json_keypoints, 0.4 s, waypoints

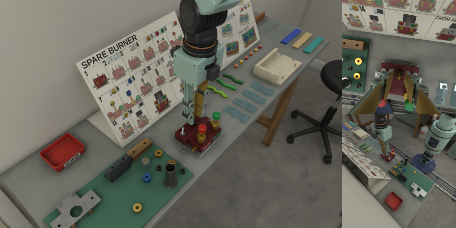R 773 -219 95, -1 1 -100, 0 -100 -1, 34. Camera 408 293 753, 46 -51 -73, -74 -67 0
{"arm": {"points": [774.2, -220.4, 215.5, 773.2, -191.7, 95.9, 773.2, -245.5, 95.1]}}

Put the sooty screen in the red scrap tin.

{"arm": {"points": [773.5, -218.4, 193.0, 773.2, -191.5, 73.0, 773.3, -245.3, 73.0]}}
